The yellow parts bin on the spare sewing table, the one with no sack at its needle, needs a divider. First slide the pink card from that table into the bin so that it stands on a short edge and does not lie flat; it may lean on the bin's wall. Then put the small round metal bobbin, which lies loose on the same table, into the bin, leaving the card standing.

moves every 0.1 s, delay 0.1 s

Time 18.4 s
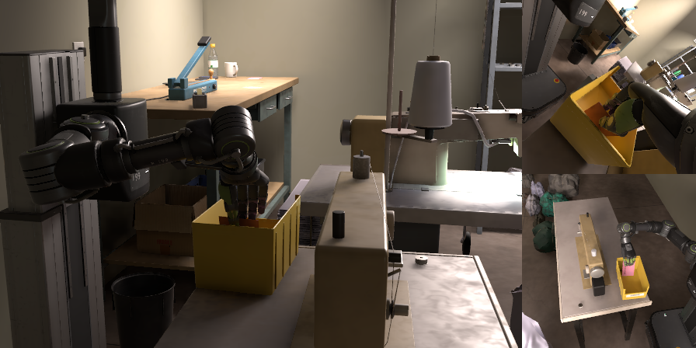C514 R488584521503600506508494599013t516535613i525565613m506565614r489565612l472575599e415557501

R502470505l500496500
R508470509499504501500l500496500
R517479514498509503500l500497500
R526490519498514505500
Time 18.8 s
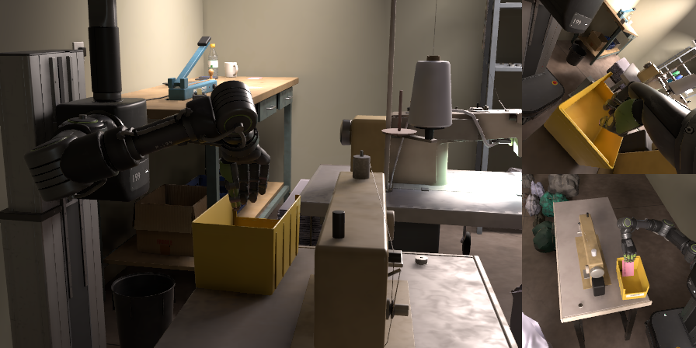C514 R488574522503600506509494599014t516535613i525565613m506565614r489565612l472569599e418555501

R532498521498517507500
R534501523498519507500e526501506
R533502524497519506500
R533501525497520505500
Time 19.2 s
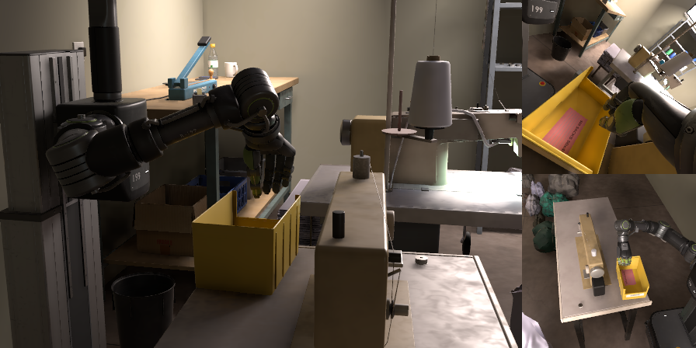C514 R500571530495600503531499595014t516535613i525565613m506565614r489565612l472567599e427554503

R532499526497520504500
R530498526497520504500
R528498526497520503500
R527498525497520503500
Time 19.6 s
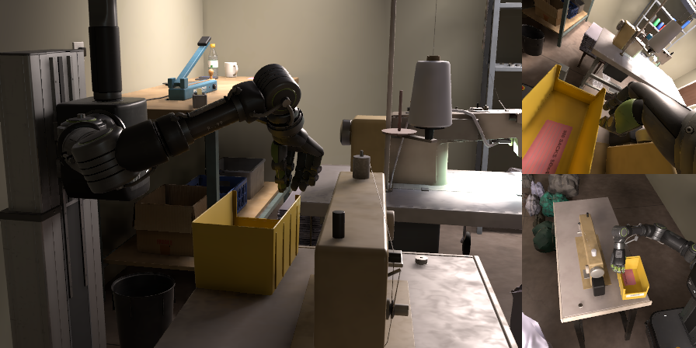C514 R513571540488599502555505584014t516535613i525565613m506565614r489565612l472567599e436552506

R526497525497520502500
R525497524497520501500e517494511
R524498523497521500500e516495511
R523499521497521500500e515495511
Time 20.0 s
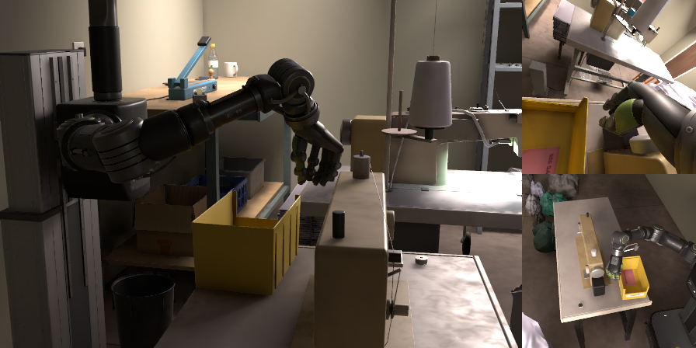C514 R523570549485599501575511565014t516535613i525565613m506565614r489565612l472567599e444549511

R522500520498521500500e516495512
R522502518498520500500
R522505516498520500500
R522507513498520500500
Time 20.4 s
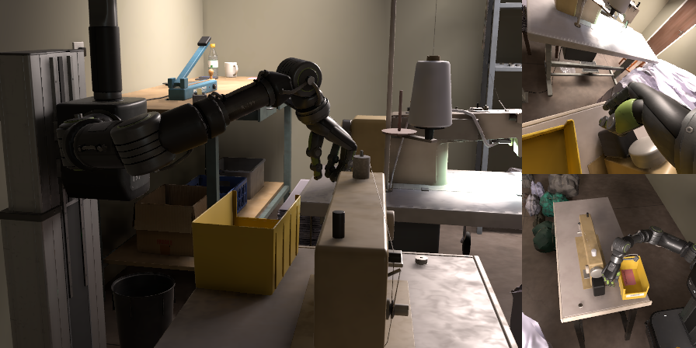C514 R532571557484599503590514542014t516535613i525565613m506565614r489565612l472567599e450547516

R522510511498520500500
R522512508497520499500
R523514506497520498500
R524517503497520498500
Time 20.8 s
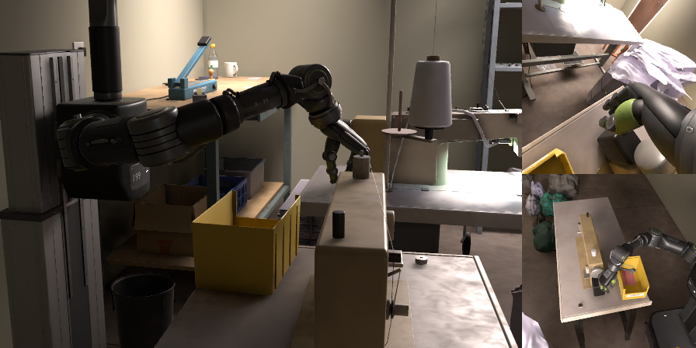C514 R541574561484599504598515515014t516535613i525565613m506565614r489565612l472567599e456545521

R524519501498520498500e514503517
R525520499497520497500e514506518
R525521496497520496500
R526519494496520495500
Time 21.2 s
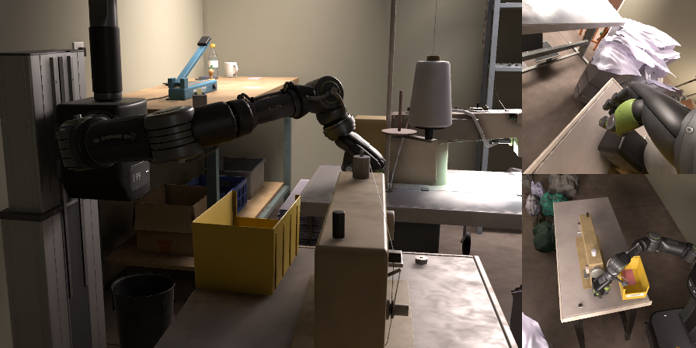C514 R550581561487599505599513491014t516535613i525565613m506565614r489565612l472567599e461546528

R526518493496519494500
R523518494496516493500
R518521495496512494500
R511522496497508495500
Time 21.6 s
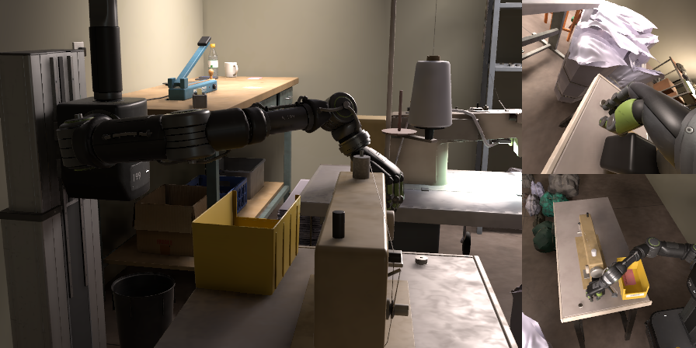C514 R562589558496600502593505463014t516535613i525565613m506565614r489565612l472567599e466548537

R505521498
R501515500500501499500
R499507501
hold
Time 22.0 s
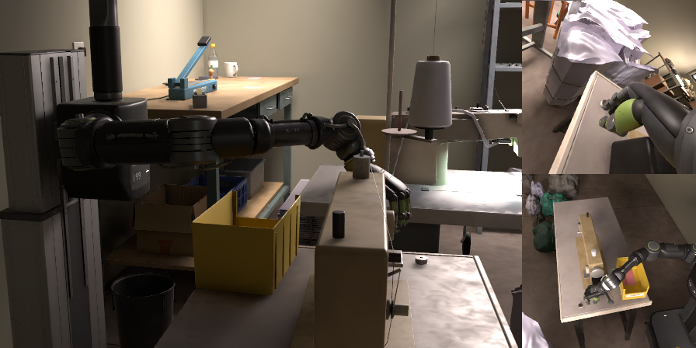C514 R565597557500600500590500456014t516535613i525565613m506565614r489565612l472567599e468551539

hold
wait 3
R498499500
hold
hold
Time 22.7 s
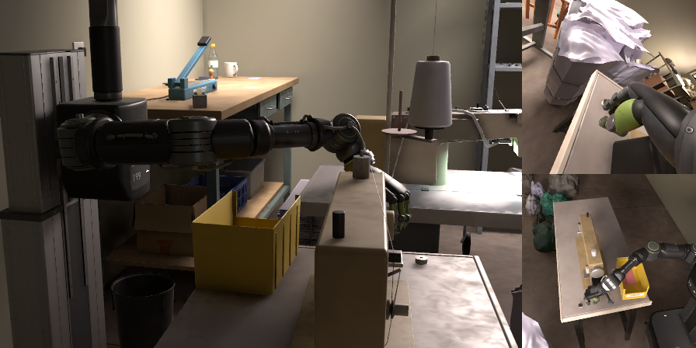C514 R565598557500600500590500456014t516535613i525565613m506565614r489565612l472567599e467551539

hold
Rt500498500i500503500m500503500r500503500l500502500
Rt500492500i500509501m500508500r500508500l500508500
Rt500487501i500514501m500513501r500512500l500512499
Rt500483500i500518500m500515500r500515500l500515497
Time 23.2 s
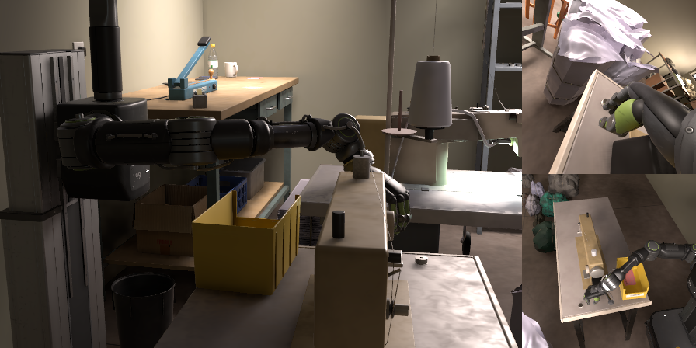C514 R565598557500600500590500456018t516533613i525566613m506568614r489568612l472570599e467551538

Rt500482500i500518499m500517500r500515500l500515496
Rt500481500i500517498m500518500r500516500l499514495
Rt500481500i500518496m500519500r500519498l499514494
Rt500486500r500514498
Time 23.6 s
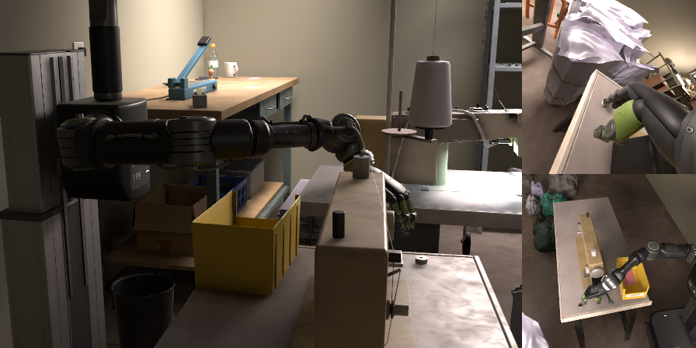C514 R565598557500600500590500456054t516515613i525585613m506586615r489585612l472585596e467551538

Rl499507496
R500500501
R502506500m500501500r500501500e502506503
R505513499e502512505
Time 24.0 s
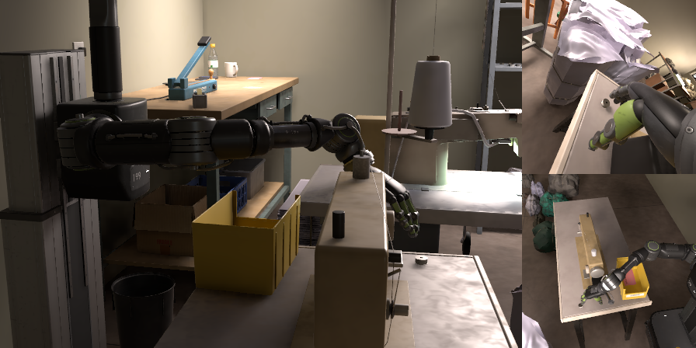C514 R565598557500600500590500456083t516498613i525600610m506601615r489602610l471595592e467551539

R507520498e503513508
R508522497
R505519499
R502513499
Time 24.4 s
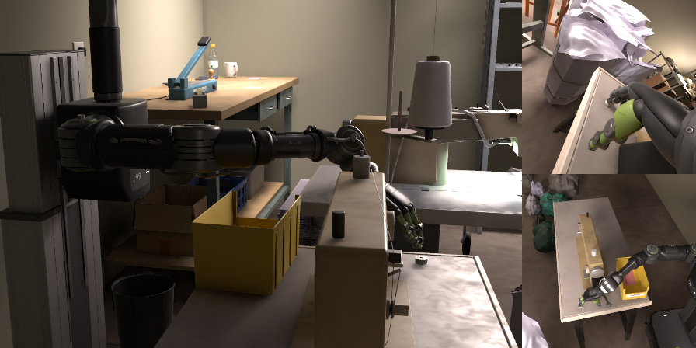C514 R567605556499600500590501456083t516498613i525600610m506602615r489602610l471595592e469555542

R500508501
R499506500
R498506502500501500500
R496505504500502500500
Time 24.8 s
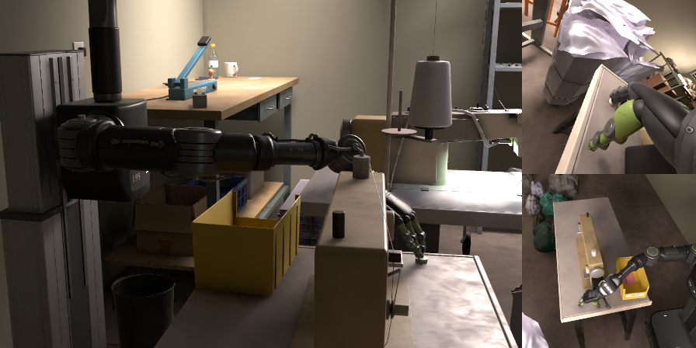C514 R568608556500600500590500456083t516498613i525600610m506603614r489602610l471596592e469557543

R493505508500504501500
R491504511501506502500
R488503515501508502500m501495501
R486502517501509502500m501492502
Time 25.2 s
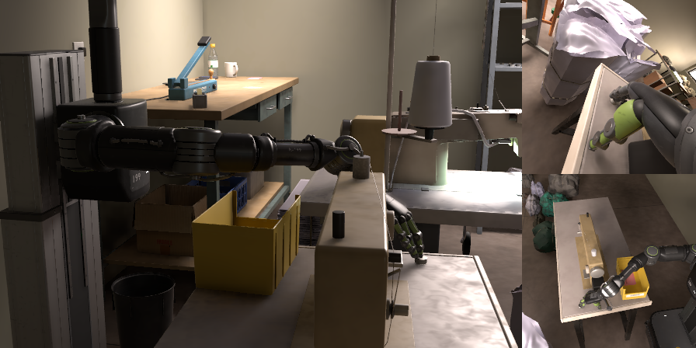C514 R567609557502600499588498453083t516498613i525600610m506608613r489602610l471596592e469556542

R485502518501509501500m500491502
R486501516501509501500m500490502
R490496511501506502500m500490502e502501503
R494490507m500490502
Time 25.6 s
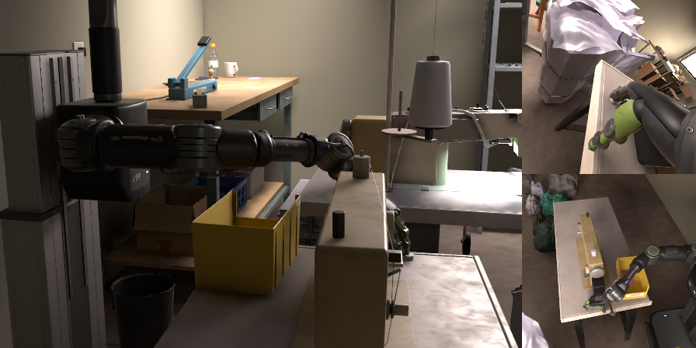C514 R562609564502600499581498442083t516498613i525600610m507606613r489602610l471596591e469555542

R498483502
R499479501m500501500
R499483500m500505499
hold
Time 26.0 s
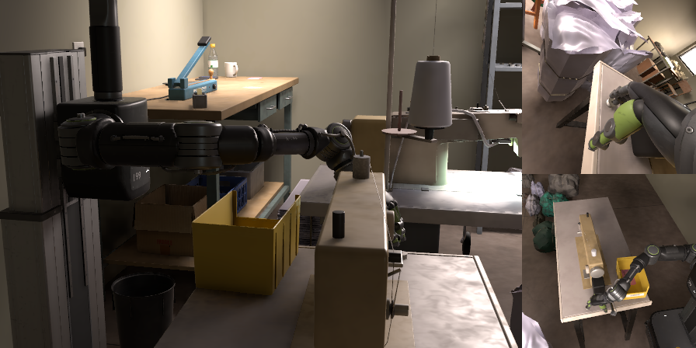C514 R560604565500600500580500440083t516498613i525600610m507597615r489602610l471597591e469553543

hold
hold
hold
Ri498500500m499486500r499493502l500499500
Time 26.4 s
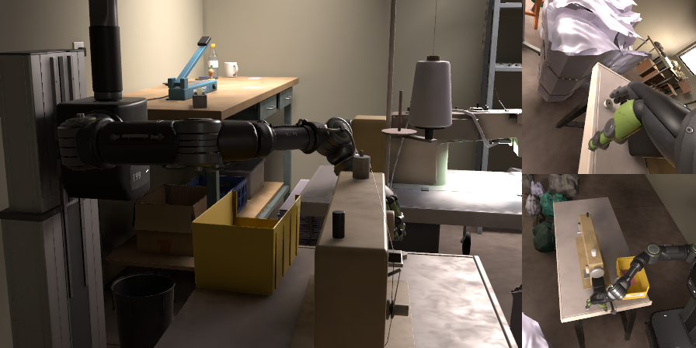C514 R560602565500600500580501440083t516498613i525600610m507601614r489602610l471597591e469552543

Ri495500500m498463490r498469501l500484505
Ri494500500m499454470r499448482l502460499
Ri495500500m501467461r500455460l503451478
Rm501486469r499477458l502467464
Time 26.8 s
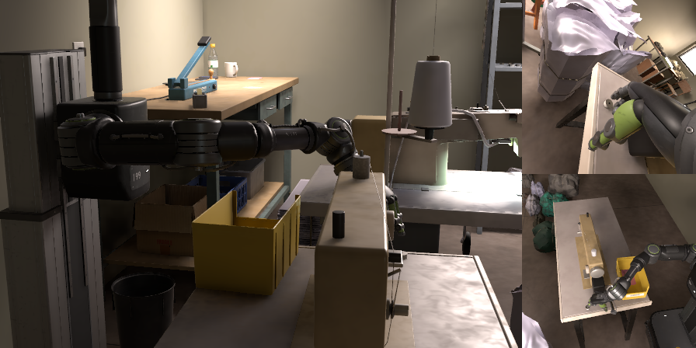C514 R560602565500600500580501440064t516498613i519600609m505557594r489557602l472566595e469552543

Rr500496472
Ri499501500m500499494r501500490l500500485
Rr501500496l501500494
R499499501r500501498
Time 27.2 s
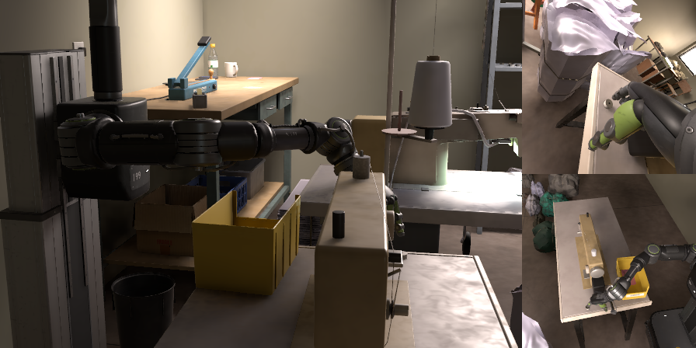C514 R560602565500600500580501440061t516498613i517601609m506550571r488545566l474544560e469552543

R501501499500498500500t500506500i499495502r500501498
R505504494500495500500t500510498i499493501
R510510486500490500500t500511494i500489494
R514515480500485500500t501511489i501490490
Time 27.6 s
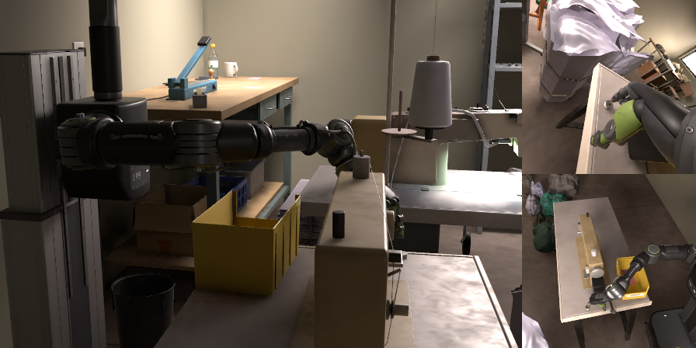C514 R562603564499600500582501443050t516506613i517593610m506550571r488546564l474543558e469553542

R515517479500484500500t502512486i502491488
R513514483500486500500t502510489i502492492
R508508490500491500500t500501500i500499500
R503503496t500502500i500497499m500500498r500500498l500500499
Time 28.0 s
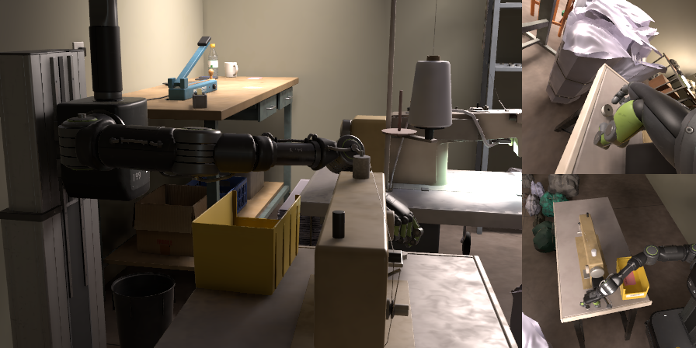C514 R567609556498600500592502461029t518520599i519580598m506550571r488546564l474543558e469556541

Rt500502498i500498499m501500500r500499500l500501500
Rt500501496i500499498m500500501r500500501
Rt500500497i500500499m500500501r500500501l500500501
Rt500501499
Rt500502500
R500499500
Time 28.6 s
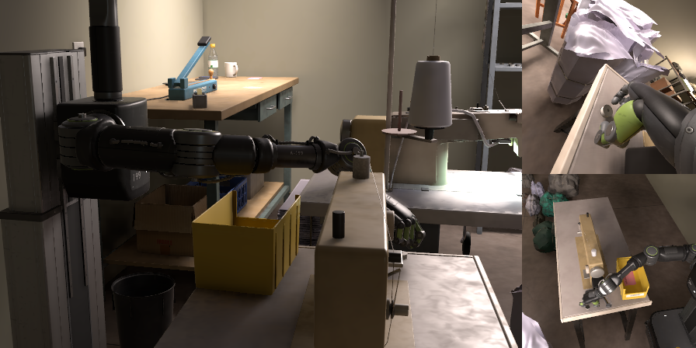C514 R568610556499600500593501462027t518521597i519579597m506550571r488546564l474544558e469557541

R502502498499499500500
R504506497
R504510497499498500500
R504511498
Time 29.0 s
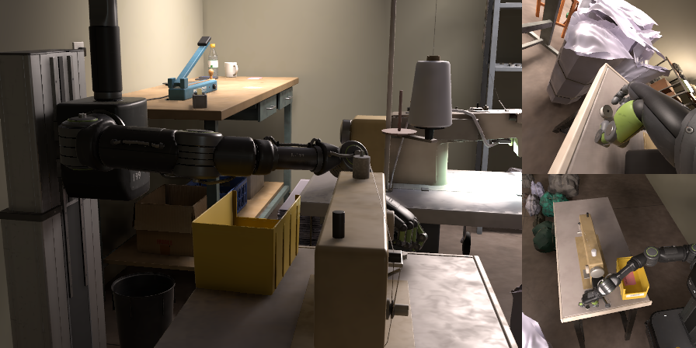C514 R569612555498600500593501463026t518522597i519579597m506550571r488546564l474544558e469558543

R502510499499499500500
R500508500
R499504501
R499502500i500500501
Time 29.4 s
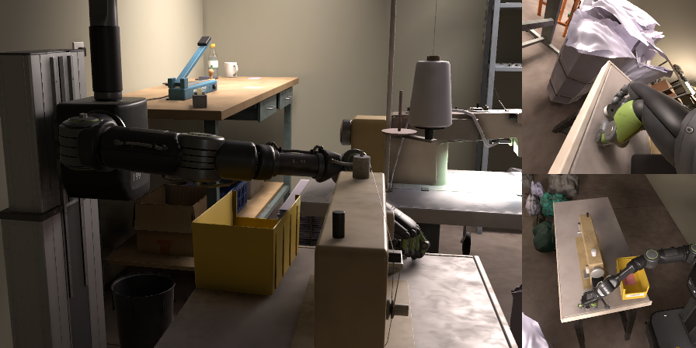C514 R570615554498600499593501465026t518522597i519578597m506550571r488546564l474544558e470560545

hold
hold
Rt500505500i500496501
hold
Ri500495500
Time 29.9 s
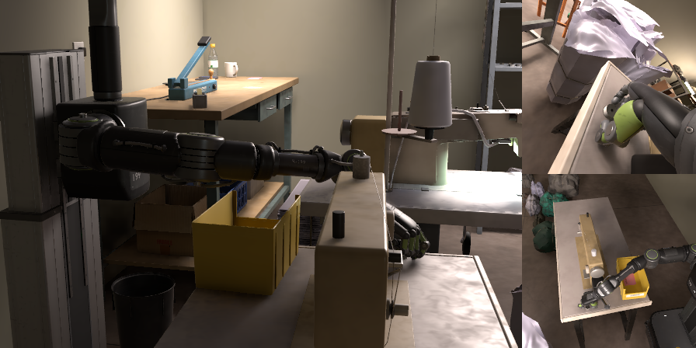C514 R570615554499600499593501465025t518523597i519578597m506550571r488546564l474544558e470560545

Ri500495500
Rt500502500
Ri500496500
Rt500502500i500496500
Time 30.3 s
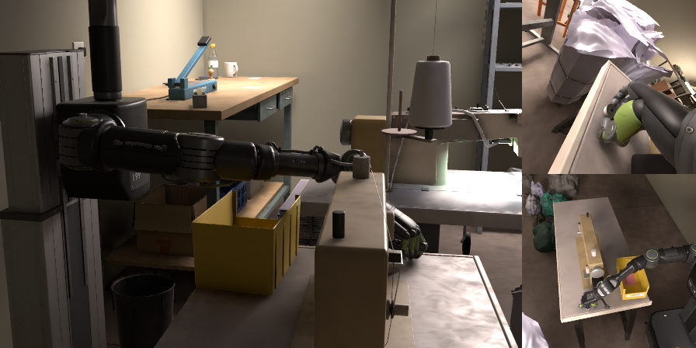C514 R570615554499600499593501464018t518527597i520572597m506550571r488546564l474544558e470560545

Rt500503500i501496500
Rt500504500i501496500
Rt500502500i500500501
Ri500499500r500500499l500500499
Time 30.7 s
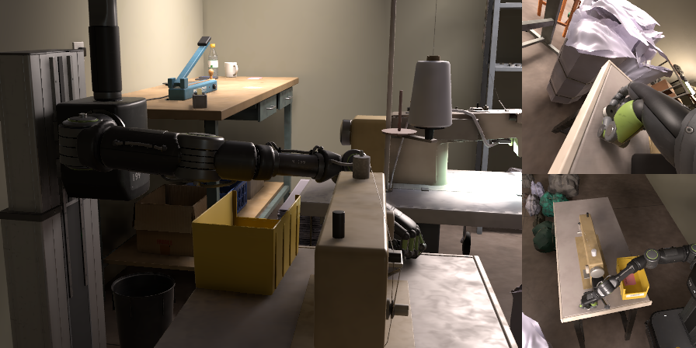C514 R570615554498600499593501464013t518530597i521568597m506550571r488546564l474544558e470560545

Rt500503499i500496499m500500497r500500498l500500498
Rt501504498i501495498r500500497
Rl501500498
Rt501505498i501493498m500500497r500500498l501500498
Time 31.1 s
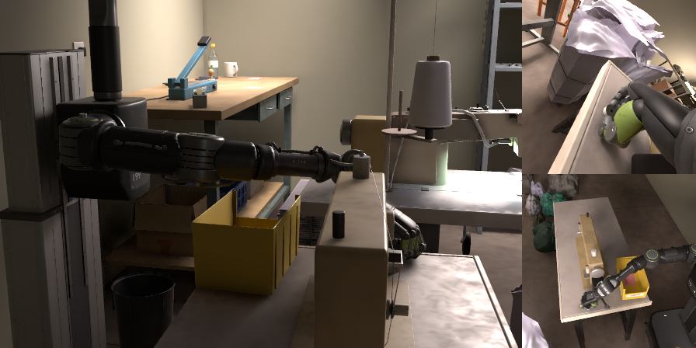C514 R570615554498600499593501464012t519531597i521568597m506550568r488546561l474544557e470560545

R500499501r500500498
R500496501
R500492501m500500498r500500498l500500498
R499485500
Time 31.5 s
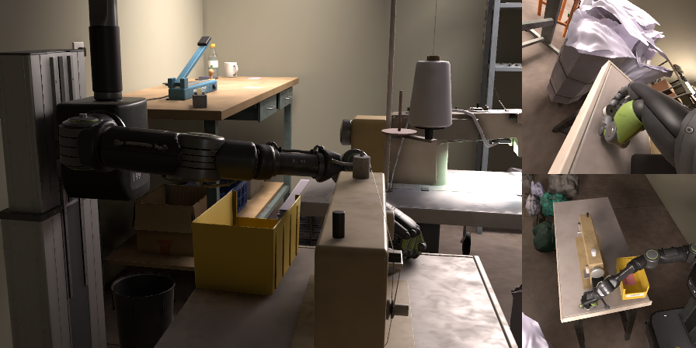C514 R570615554498600499593501464011t519531597i521568597m506550566r488546559l475544555e470560545

R498477500e500493496
R498476500m500500498r500500498l500500498e500494497
R499478502
R500486501
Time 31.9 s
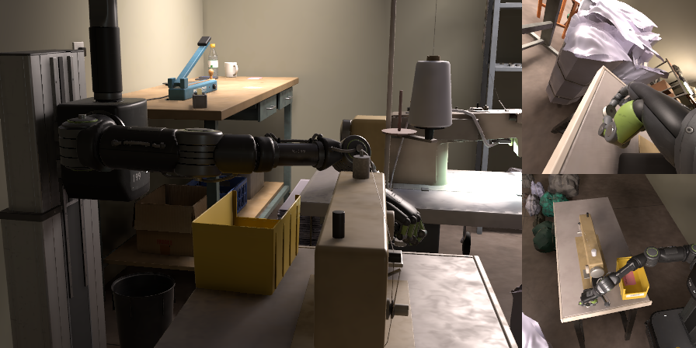C514 R570608554498600499593501464011t519532597i521568597m506550564r488546558l475544553e470557544

R499493501m500500498r500501499l500501499
hold
hold
hold
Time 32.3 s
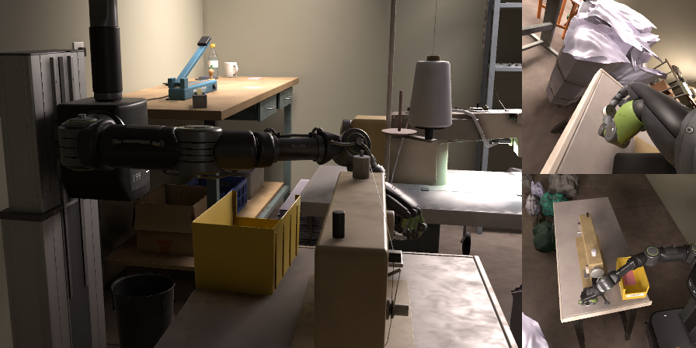C514 R569605554498600499593501464011t519532597i521568597m506550561r488547556l475545551e469556543

R497489501500500501500r500501499l500501500
R494477501501499503500
R487462501502499506500
R479456501503498508500
R469455502503498509500
